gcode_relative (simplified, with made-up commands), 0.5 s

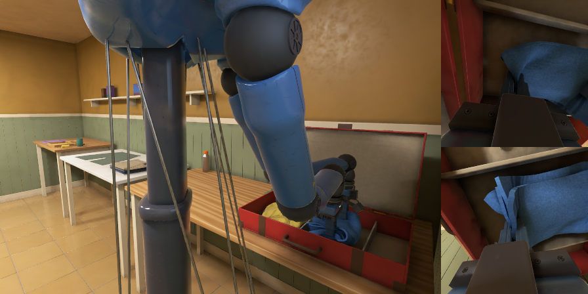R 429 198 870, 9 10 -99, 67 73 14, 10. L 544 325 870, 0 -8 -100, -68 -73 6, 9. Base. Camera 15 -587 1308, 1 99 -16, 100 -1 0

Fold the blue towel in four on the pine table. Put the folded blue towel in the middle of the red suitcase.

T1 G91 G1 X0.3 Y-0.7 Z-2.2 A0.0 B0.0 C0.0 S5.3
T2 G91 G1 X0.4 Y0.1 Z-3.4 A0.0 B0.0 C0.0 S5.8
